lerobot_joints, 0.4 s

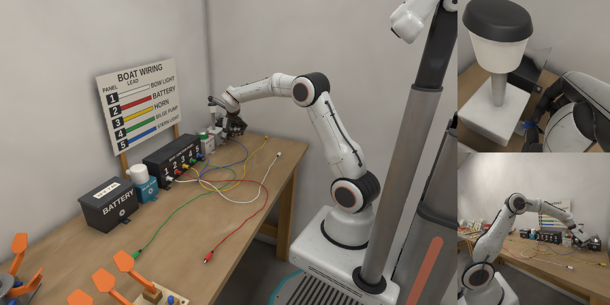R joints 11 30 81 -41 57 71, 765 -183 850, 22 22 -95, 22 -96 -17, 0, tips 25 51 155, 27 78 157, 9 64 90, -14 61 79, -32 59 72. Torso joints 346. Base. Camera -109 814 1459, 58 -67 -46, -77 -64 -3
{"j1.pos": 11.0, "j2.pos": 29.8, "j3.pos": 80.6, "j4.pos": -41.4, "j5.pos": 57.0, "j6.pos": 70.8, "grip.pos": 0, "thumb_x.pos": 24.7, "thumb_y.pos": 50.8, "thumb_z.pos": 154.7, "index_x.pos": 26.9, "index_y.pos": 78.3, "index_z.pos": 156.9, "middle_x.pos": 9.5, "middle_y.pos": 63.7, "middle_z.pos": 89.5, "ring_x.pos": -14.5, "ring_y.pos": 60.7, "ring_z.pos": 79.3, "little_x.pos": -31.6, "little_y.pos": 59.4, "little_z.pos": 72.1, "t1.pos": 345.6, "forward.pos": 0.0, "left.pos": 0.0, "turn_left.pos": 0.0}

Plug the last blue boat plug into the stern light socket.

{"j1.pos": 10.5, "j2.pos": 30.7, "j3.pos": 79.3, "j4.pos": -42.2, "j5.pos": 57.6, "j6.pos": 71.8, "grip.pos": 0, "thumb_x.pos": 26.5, "thumb_y.pos": 63.9, "thumb_z.pos": 148.8, "index_x.pos": 27.9, "index_y.pos": 66.2, "index_z.pos": 150.4, "middle_x.pos": 9.5, "middle_y.pos": 64.4, "middle_z.pos": 88.7, "ring_x.pos": -14.7, "ring_y.pos": 60.9, "ring_z.pos": 78.7, "little_x.pos": -31.1, "little_y.pos": 59.3, "little_z.pos": 72.0, "t1.pos": 345.6, "forward.pos": 0.1, "left.pos": 0.0, "turn_left.pos": 0.0}
